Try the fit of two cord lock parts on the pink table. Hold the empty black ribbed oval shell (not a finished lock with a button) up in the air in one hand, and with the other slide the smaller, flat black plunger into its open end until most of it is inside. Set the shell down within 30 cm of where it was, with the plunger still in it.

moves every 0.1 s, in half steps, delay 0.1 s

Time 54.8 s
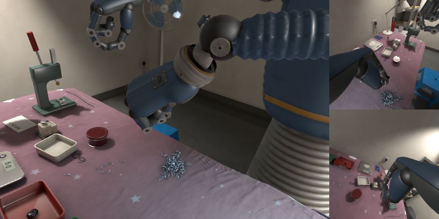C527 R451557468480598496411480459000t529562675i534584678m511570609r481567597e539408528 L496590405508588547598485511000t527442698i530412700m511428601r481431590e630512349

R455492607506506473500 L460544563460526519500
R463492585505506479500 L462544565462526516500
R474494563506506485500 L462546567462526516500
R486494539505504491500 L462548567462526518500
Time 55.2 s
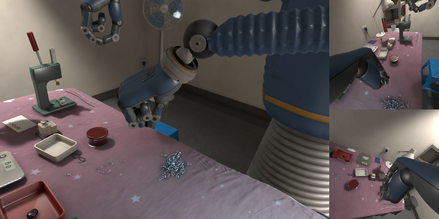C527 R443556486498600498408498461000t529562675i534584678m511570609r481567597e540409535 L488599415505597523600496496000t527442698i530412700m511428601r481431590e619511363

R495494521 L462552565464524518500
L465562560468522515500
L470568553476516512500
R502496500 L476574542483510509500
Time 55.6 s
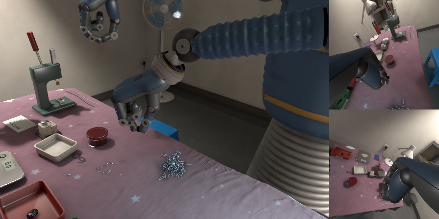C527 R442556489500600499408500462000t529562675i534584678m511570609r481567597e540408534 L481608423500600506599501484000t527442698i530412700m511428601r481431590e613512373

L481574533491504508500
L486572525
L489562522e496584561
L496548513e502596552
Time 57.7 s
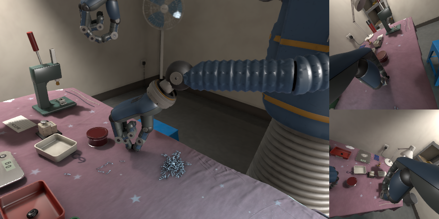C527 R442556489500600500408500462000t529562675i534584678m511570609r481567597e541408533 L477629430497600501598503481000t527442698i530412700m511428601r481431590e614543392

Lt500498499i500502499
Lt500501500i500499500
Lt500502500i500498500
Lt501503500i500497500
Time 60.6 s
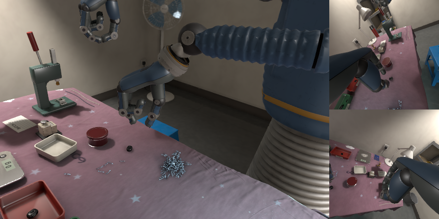C527 R442556489500600500408500462000t529562675i534584678m511570609r481567597e540408533 L484605430497600501598503481012t526452698i529398700m510430620r481436606e617529374

hold
hold
hold
Li501500500
hold
hold
hold
Li499500500
hold
hold
hold
hold
hold
hold
hold
hold
hold
hold
Ri500499500
hold
hold
hold
hold
hold
hold
hold
hold
hold
hold
hold
hold
Rt500502500i500498499
hold
Rt501502500
hold
hold
hold
hold
hold
hold
Rt500501499
hold
hold
Ri501499499
hold
Lm499500500
hold
hold
Li501500500
hold
hold
Lm499500500
hold
hold
Rt501502500i500498500 Lm499500500
hold
Ri500498499 Li501500500m499500500
Lm499500500
Rt500501499 Li501500500m499500500
Li502499500m499500500
Ri500499499 Li500499500m499500500
Li500499500
Lm499500500
hold
Li500499500m498500500
Li501499500
hold
Li501499500m498500499
hold
Li501499500m498501499
Lm498501500
Li501498500
Lm498500500
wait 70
done
